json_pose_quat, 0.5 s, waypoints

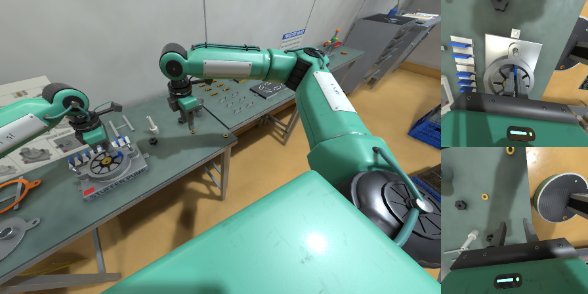R 547 -130 162, 0 0 -100, -99 -14 0, 38. L 596 150 101, -6 -1 -100, -99 -14 6, 5. Base. Camera 124 -37 523, 56 -31 -77, -48 -88 0
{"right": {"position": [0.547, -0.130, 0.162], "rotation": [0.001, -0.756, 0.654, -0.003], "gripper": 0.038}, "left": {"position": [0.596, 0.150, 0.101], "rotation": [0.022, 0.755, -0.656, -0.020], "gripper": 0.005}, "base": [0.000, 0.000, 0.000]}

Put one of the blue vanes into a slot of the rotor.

{"left": {"position": [0.596, 0.151, 0.088], "gripper": 0.000}}
